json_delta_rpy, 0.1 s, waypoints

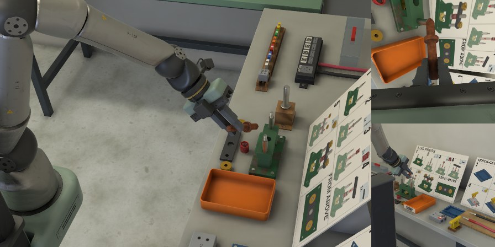R 231 -491 188, -9 -69 -72, 5 -73 68, 15. Base. Camera -672 -725 1132, 66 26 -70, 29 -95 -8

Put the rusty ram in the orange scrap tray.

{"arm": {"position": {"x": -41.8, "y": 8.8, "z": -35.1}, "rotation": {"roll": 7.0, "pitch": -24.9, "yaw": -32.3}, "grip": 0.00}, "base": {"forward": 0.3, "left": 0.0, "turn_left": 0.0}}
